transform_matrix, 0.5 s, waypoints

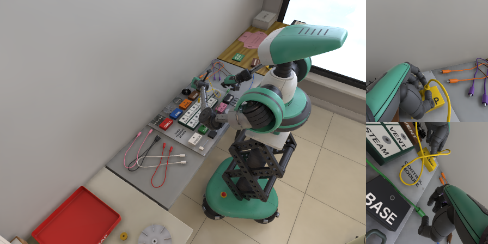R 358 -298 850, 3 -29 -96, 100 10 1, 14, tips 17 27 106, 17 67 108, 6 44 74, -10 40 66, -21 39 59. L 538 -221 868, -4 -69 -72, -100 8 -1, 2, tips 19 -34 107, 18 -58 107, 7 -45 63, -10 -43 56, -22 -42 51. Base. Camera -98 951 1942, 37 -55 -75, -83 -56 0
right matrix: -0.092 0.995 0.035 0.358 0.951 0.098 -0.293 -0.298 -0.295 0.006 -0.955 0.850; gripper: 0.014; thumb: 0.017 0.027 0.106; index: 0.017 0.067 0.108; middle: 0.006 0.044 0.074; ring: -0.010 0.040 0.066; little: -0.021 0.039 0.059
left matrix: -0.063 -0.997 -0.043 0.538 -0.715 0.075 -0.695 -0.221 0.696 -0.013 -0.718 0.868; gripper: 0.002; thumb: 0.019 -0.034 0.107; index: 0.018 -0.058 0.107; middle: 0.007 -0.045 0.063; ring: -0.010 -0.043 0.056; little: -0.022 -0.042 0.051
base: 0.000 0.000 0.000

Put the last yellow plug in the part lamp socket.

right matrix: -0.092 0.995 0.034 0.358 0.951 0.098 -0.292 -0.298 -0.294 0.005 -0.956 0.850; index: 0.017 0.068 0.107
left matrix: -0.059 -0.997 -0.047 0.538 -0.746 0.075 -0.661 -0.219 0.663 -0.005 -0.749 0.864; little: -0.021 -0.042 0.051
